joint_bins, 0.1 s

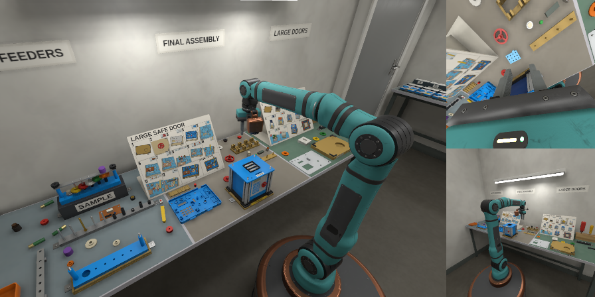R joints 14 -6 103 1 83 -156, 582 -125 213, 1 1 -100, -62 -78 -2, 36. Base. Camera 13 672 771, 56 -61 -56, -73 -68 1

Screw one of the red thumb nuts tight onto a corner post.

133 135 120 130 128 132 84 128 128 128
